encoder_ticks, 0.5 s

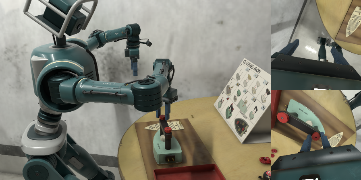R joints 93 35 -91 110 93 -90 -151, 414 -106 929, 0 0 -100, -72 69 0, 32. L joints 96 73 -76 126 -77 105 -126, 341 297 1008, 0 1 -100, 0 -100 -1, 110. Torso joints 344. Base. Camera 203 -1235 1467, 9 93 -35, 99 -10 -4
3110,2445,1016,3294,3107,1019,325,32,3145,2879,1178,3478,1175,3244,620,110,344,0,0,2048

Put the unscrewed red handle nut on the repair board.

3107,2446,1020,3294,3106,1018,538,33,3145,2879,1178,3478,1175,3244,620,110,344,0,0,2048
